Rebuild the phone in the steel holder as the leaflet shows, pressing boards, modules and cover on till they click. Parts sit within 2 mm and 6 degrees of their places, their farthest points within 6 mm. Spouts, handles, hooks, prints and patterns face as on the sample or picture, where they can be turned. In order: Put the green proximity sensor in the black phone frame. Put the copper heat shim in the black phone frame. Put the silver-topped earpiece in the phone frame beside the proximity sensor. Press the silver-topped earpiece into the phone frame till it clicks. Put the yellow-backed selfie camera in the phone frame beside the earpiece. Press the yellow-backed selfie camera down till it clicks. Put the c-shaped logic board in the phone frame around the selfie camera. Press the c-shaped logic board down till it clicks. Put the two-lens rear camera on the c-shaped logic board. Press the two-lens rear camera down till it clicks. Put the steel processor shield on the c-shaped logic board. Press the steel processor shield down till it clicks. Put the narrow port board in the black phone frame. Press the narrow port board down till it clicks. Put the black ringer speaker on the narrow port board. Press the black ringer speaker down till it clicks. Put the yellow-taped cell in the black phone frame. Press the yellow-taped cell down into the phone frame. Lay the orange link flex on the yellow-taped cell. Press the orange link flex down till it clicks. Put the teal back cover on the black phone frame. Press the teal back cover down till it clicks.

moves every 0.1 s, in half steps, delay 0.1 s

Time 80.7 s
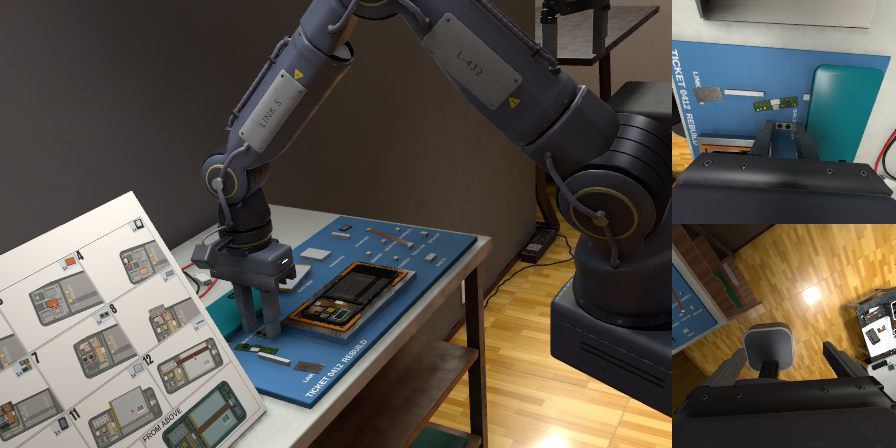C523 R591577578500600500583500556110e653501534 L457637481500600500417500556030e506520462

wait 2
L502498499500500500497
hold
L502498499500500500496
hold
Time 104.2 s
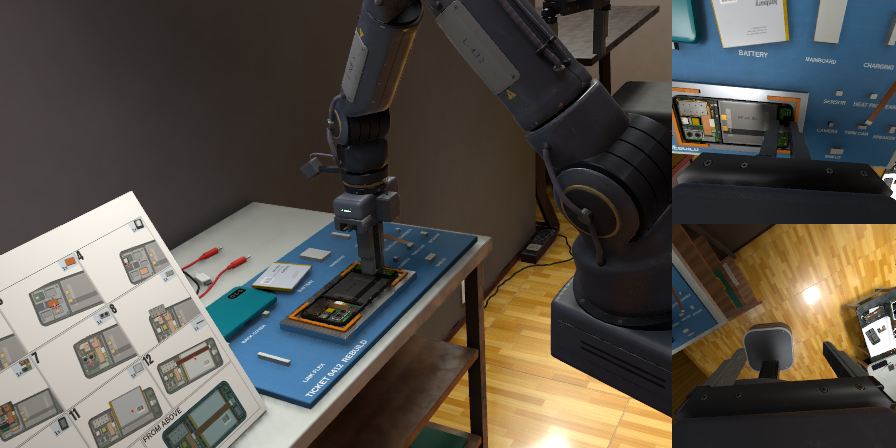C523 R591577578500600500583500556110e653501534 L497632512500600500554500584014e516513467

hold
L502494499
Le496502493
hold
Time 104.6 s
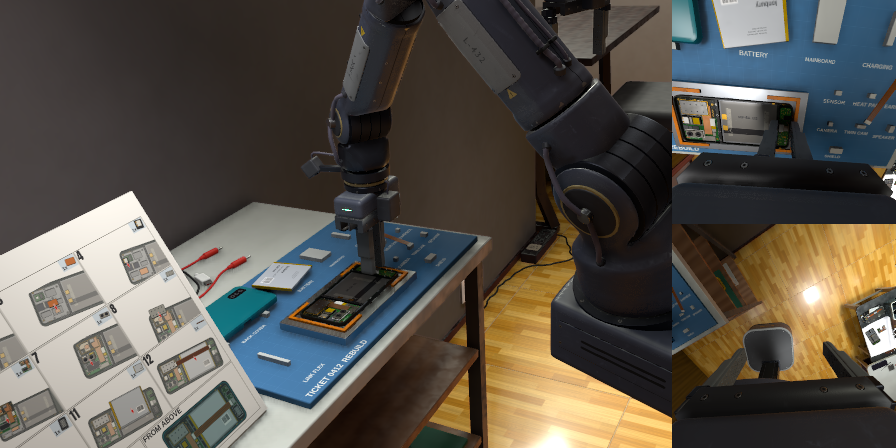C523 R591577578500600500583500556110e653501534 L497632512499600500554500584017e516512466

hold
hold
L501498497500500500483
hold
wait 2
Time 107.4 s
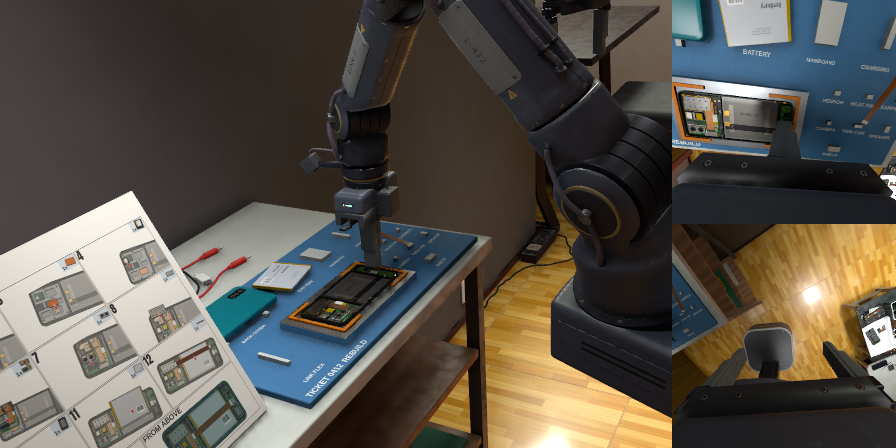C523 R591577578500600500583500556110e653501534 L497630514500600500548500588000e516513466

L487498571500448500500
L486500588501436502500
L483500592501430502500
L484498596503426501500
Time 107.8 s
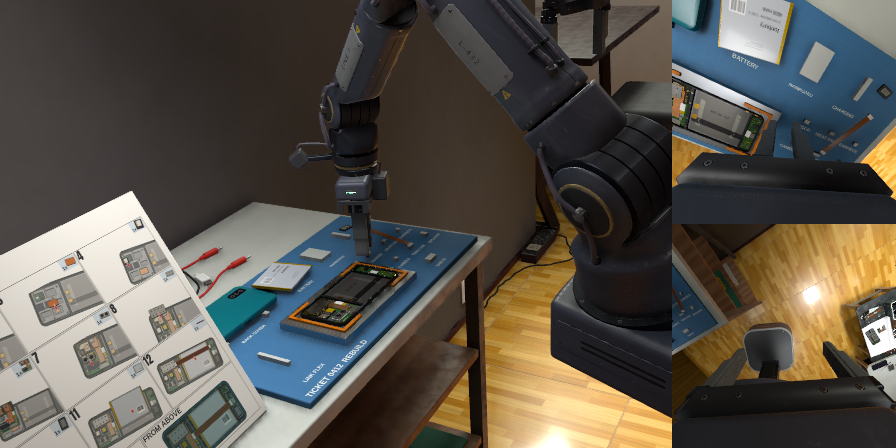C523 R591577579500600500583500556110e653501534 L493630531500600499506501600021e517517480

L483498595502428499500
L482498597500428500500
L484502594501430502500
L486512588501434502500
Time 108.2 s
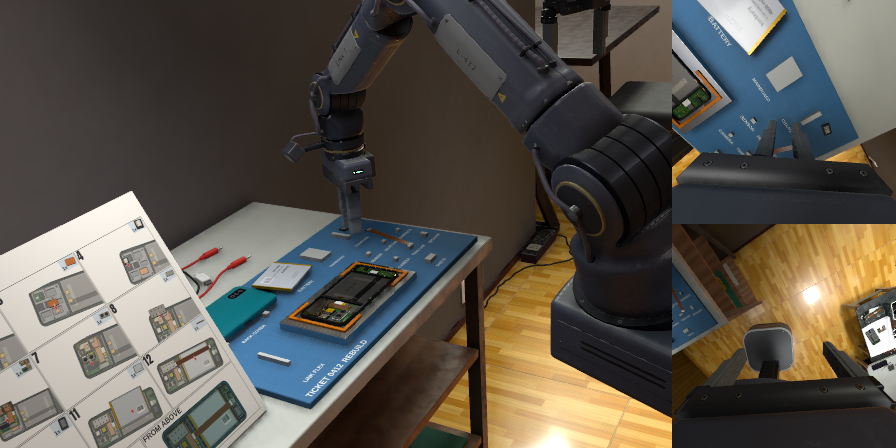C523 R591577579500600500583500556110e654501534 L490630552500600499456501590021e520526495

L485520579503440501500
L489522558503454501500
L492516537501470502500
L496508516
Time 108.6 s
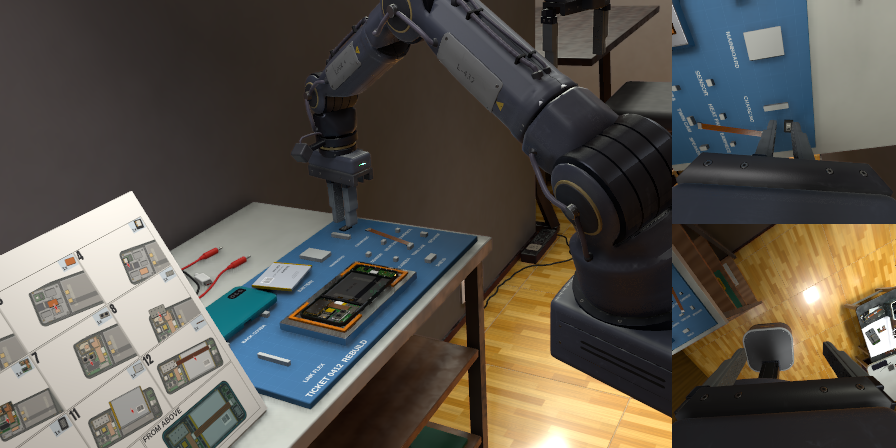C523 R591577579500600500583500556110e654501534 L487635565500600500428500569021e522537506

hold
L501498497
hold
hold
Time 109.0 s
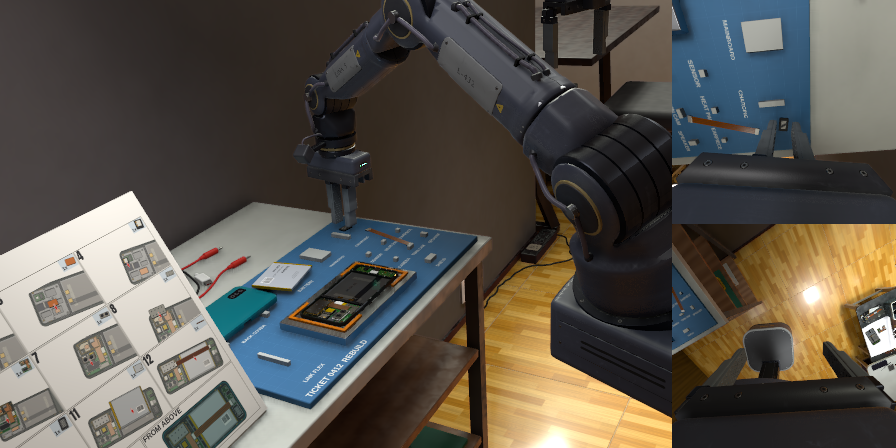C523 R591577579500600500583500556110e654501534 L487635565500600500427500568021e522537506

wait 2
L502504499
L502510499
L502512499
L501510497
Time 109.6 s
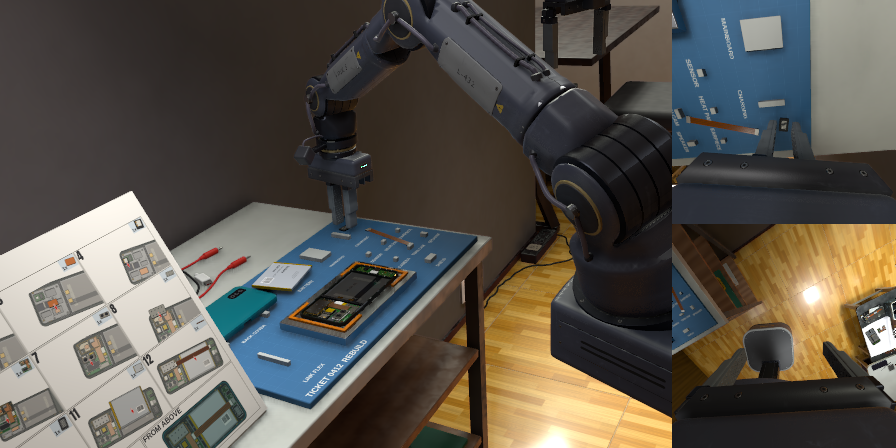C523 R591577579500600500583500556110e654501534 L487636566499600500427500568021e522538507

hold
hold
hold
L502498499500498500497
hold
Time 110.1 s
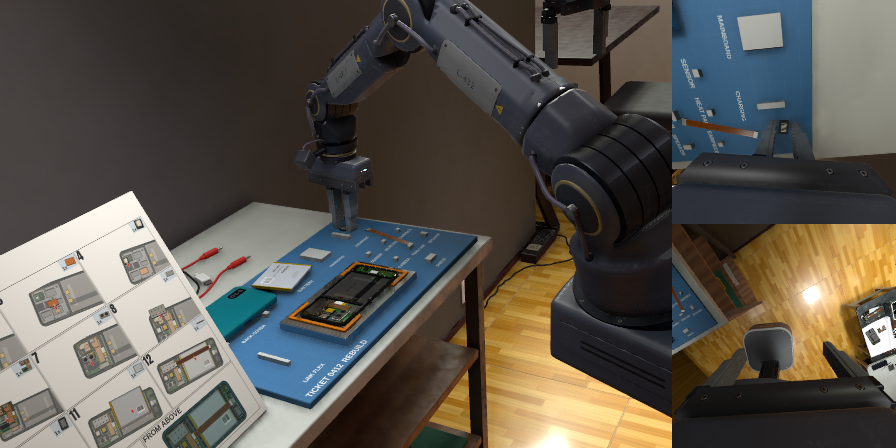C523 R591577579500600500583500556110e654501534 L487637565500600500427500568021e522538507

hold
hold
hold
L501498497502500499497
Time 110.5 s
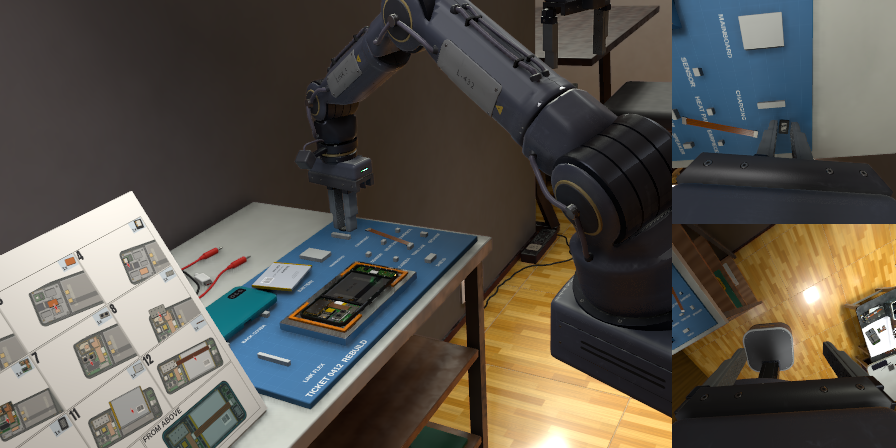C523 R591577579500600500583500556110e654501534 L487637566500600500426500568018e522539507

hold
L499498498500500500497
hold
L502500499
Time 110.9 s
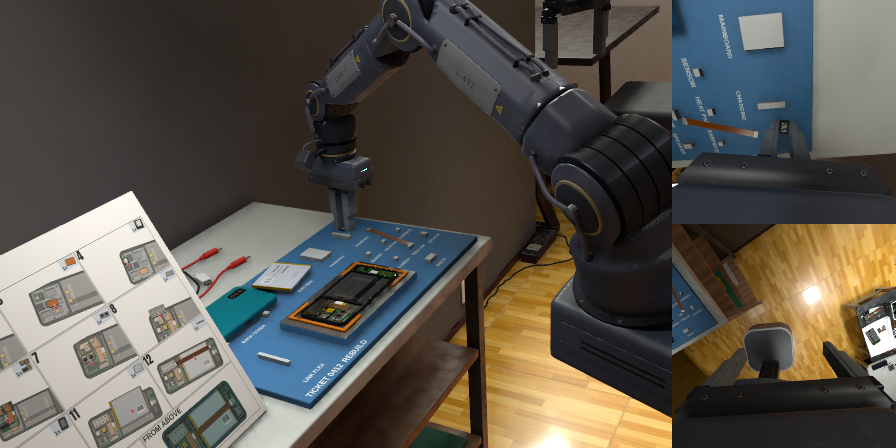C523 R591577578500600500583500556110e654501534 L487637565500600500426500568013e521539507

hold
hold
L504488495500504500500
L504476488500508500500
L509464464500524500500e494460466
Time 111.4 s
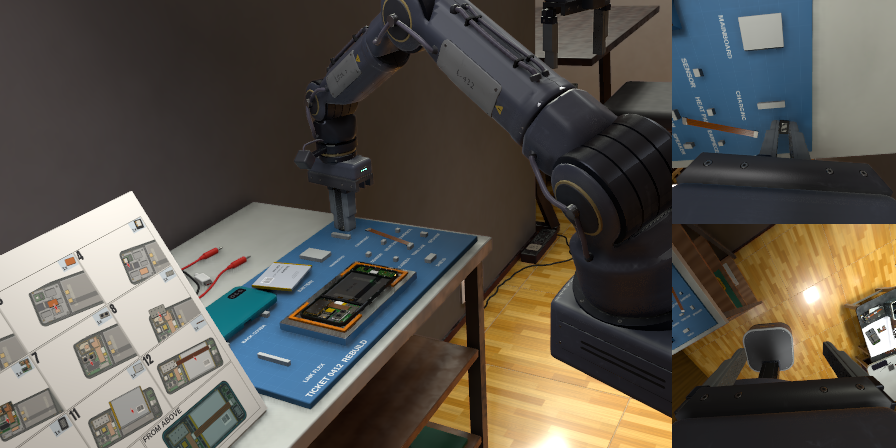C523 R591577579500600500583500556110e654501534 L487636565500600500428500569013e522537506

L517460439500542500500
L523472414500560500500
L528488399500570500500
L528498392500576500500
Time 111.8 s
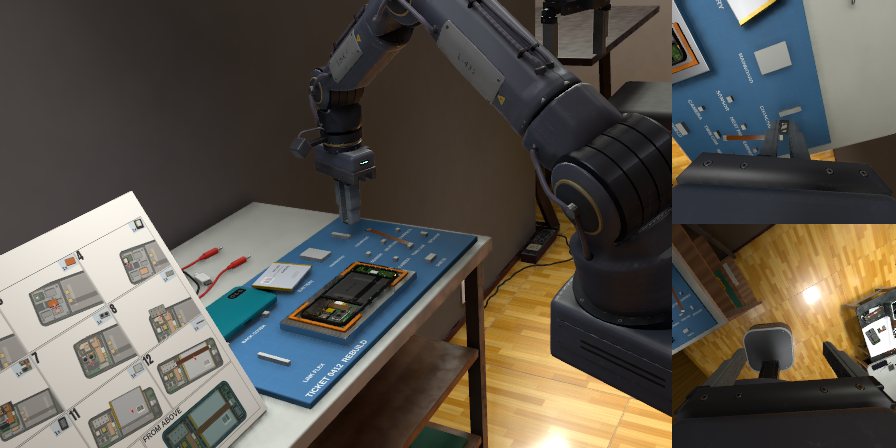C523 R591577578500600500583500556110e654501534 L491630551500600500455500589013e520523492

L528498392500576500500
L527498390497578499500
L528498392497576499500
L529500394499574498500
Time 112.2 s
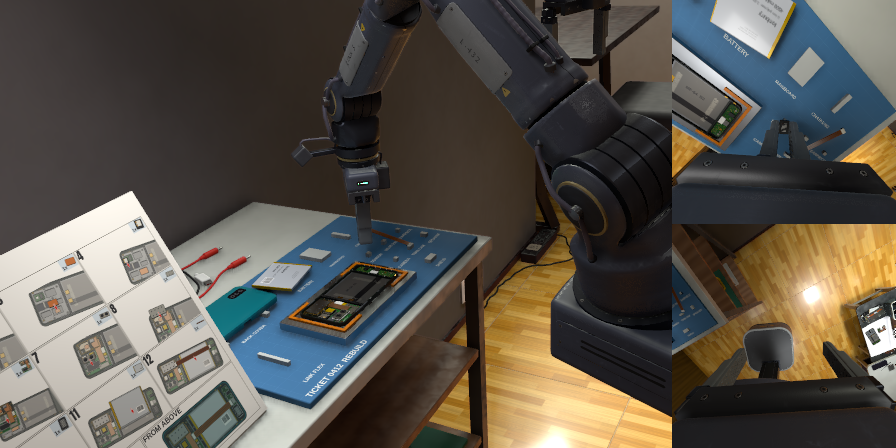C523 R591577578500600500583500556110e653501534 L497630529499600500508500600013e519514476

L526500400500570500500
L519502428500552500500
L515504451500534500500
L507504477497516499500
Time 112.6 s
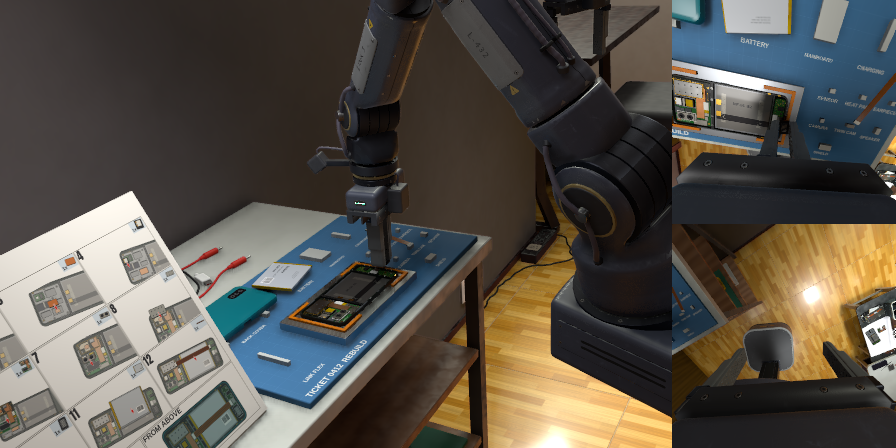C523 R591577578500600500583500556110e653501534 L501630511500600501550499587013e519510464

hold
hold
L502498499500500500500
hold
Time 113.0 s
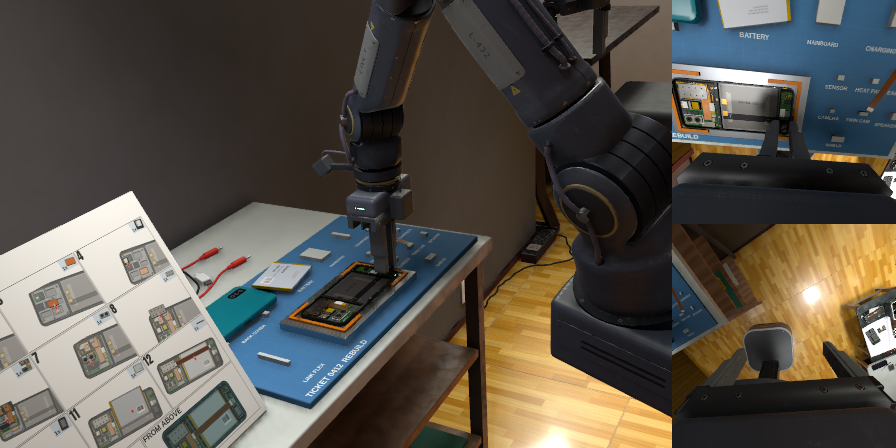C523 R591577578500600500583500556110e653501534 L502631510500600500554500584013e519510464

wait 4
L502502499
L502504496
L502506496
L501504497
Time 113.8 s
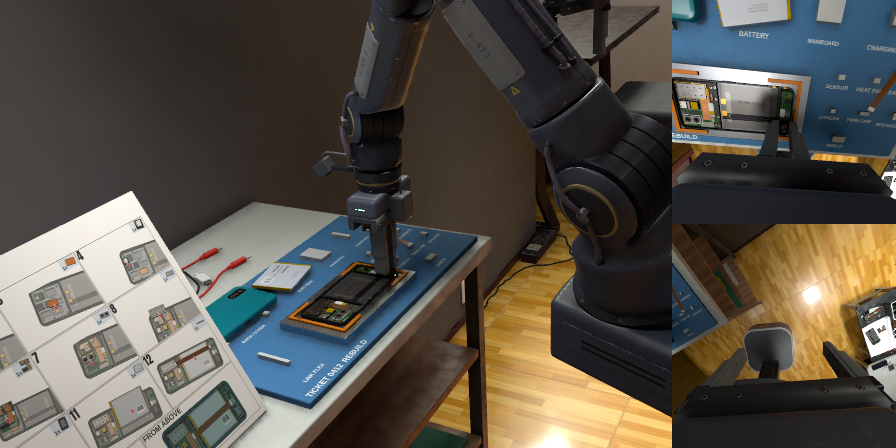C523 R591577578500600500583500556110e653501534 L502632509500600500554500584013e518511465

hold
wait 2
L502498499500500500503
hold
L502496499
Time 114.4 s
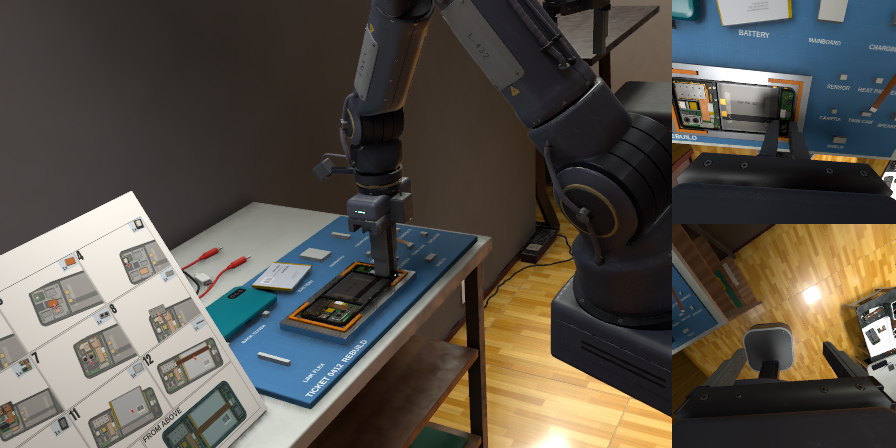C523 R591577578500600500583500556110e653501534 L502632509500600500554500584016e518511465

L502492499
L502492499
hold
hold
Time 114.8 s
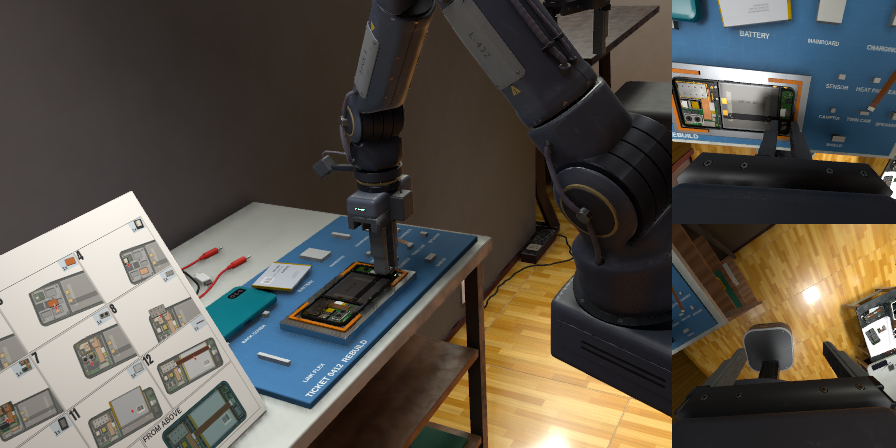C523 R591577578500600500583500556110e653501534 L502631509500600500554500584016e519510464

L502498499501500502483
hold
hold
hold
L499500498
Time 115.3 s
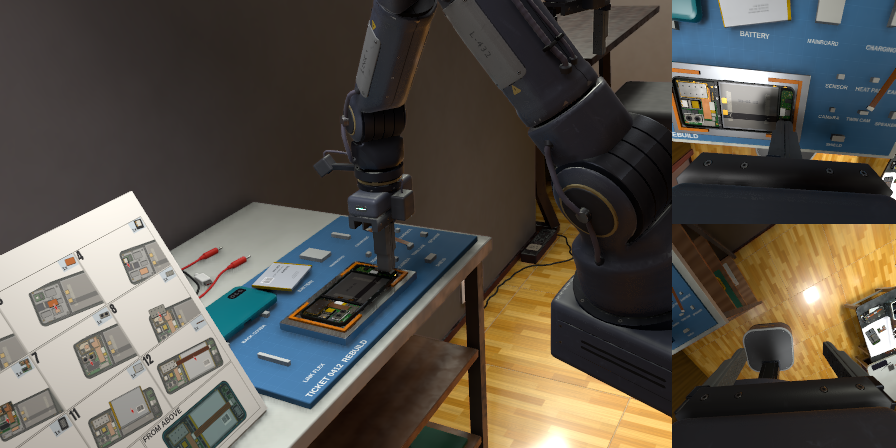C523 R591577578500600500583500556110e653501534 L502631509499600500554500584000e519510464

L500506500
L502516499
L502524499
L502530499
